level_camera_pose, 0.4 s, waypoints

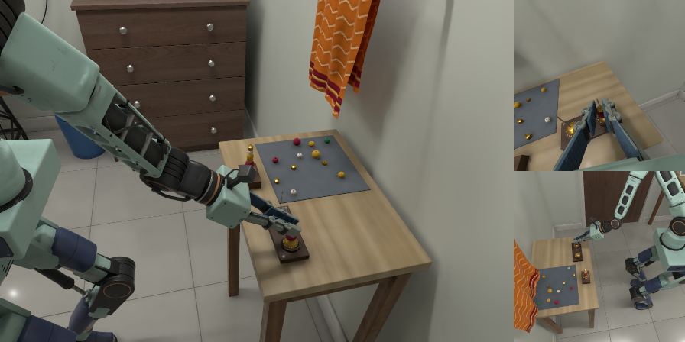R 92 573 504, 82 57 8, 10 -1 -99, 15. Base. Camera 653, 3 65 76, 100 -5 0
R523643376582557508510499401015 B500500500

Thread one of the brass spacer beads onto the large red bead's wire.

R523644376582557508510499401010 B501500500
